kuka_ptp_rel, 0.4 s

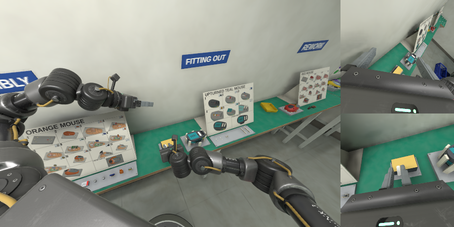R joints 59 1 -94 105 -23 -69 -84, 459 170 77, 62 52 -59, 64 -77 0, 19. L joints 72 76 -51 141 -59 -22 -44, 503 310 321, 77 -37 -52, -31 -93 21, 110. Torso joints 719. Base. Camera 129 29 642, 70 26 -66, 35 -94 0

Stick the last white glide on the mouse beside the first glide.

R: PTP_REL {A1 2.09, A2 -0.87, A3 -6.26, A4 -3.34, A5 7.14, A6 2.84, A7 -0.62}
L: PTP_REL {A1 0.05, A2 0.00, A3 0.01, A4 0.07, A5 -0.06, A6 -0.01, A7 0.08}
